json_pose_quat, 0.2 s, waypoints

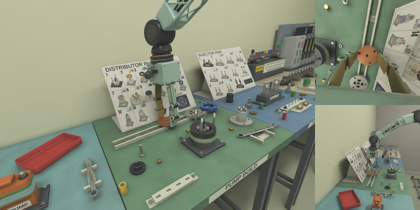R 771 -543 40, 0 0 -100, 66 -75 0, 84. Base. Camera 695 54 344, 17 -91 -37, -99 -15 -9
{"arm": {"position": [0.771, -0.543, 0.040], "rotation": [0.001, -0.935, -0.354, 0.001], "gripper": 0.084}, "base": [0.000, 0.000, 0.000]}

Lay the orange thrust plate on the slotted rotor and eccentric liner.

{"arm": {"position": [0.768, -0.540, 0.079], "rotation": [0.001, -0.947, -0.321, 0.001], "gripper": 0.079}}
